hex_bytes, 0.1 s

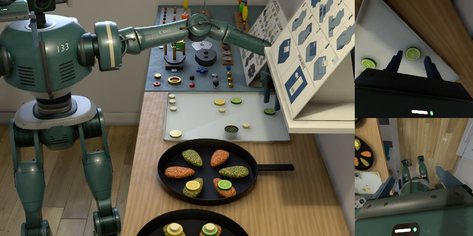R -443 539 1234, 0 100 0, -97 0 -24, 110. L 356 970 1651, 0 100 -1, 46 -1 -89, 57. Base. Camera 1014, 0 53 85, 100 1 0

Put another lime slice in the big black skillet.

8008008008008008000007F57F884D8008008007BA800800800
